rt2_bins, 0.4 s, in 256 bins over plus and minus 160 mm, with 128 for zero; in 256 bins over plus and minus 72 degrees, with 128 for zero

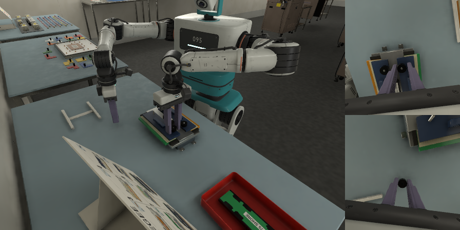R 546 -129 890, 0 0 -100, 55 83 0, 26. L 466 127 918, -1 0 -100, 98 -22 -1, 30. Base. Camera 915 506 1404, -62 -52 -59, -65 76 0

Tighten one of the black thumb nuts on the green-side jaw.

0 128 128 128 128 128 128 222 119 119 128 128 128 128 197 128 128 128
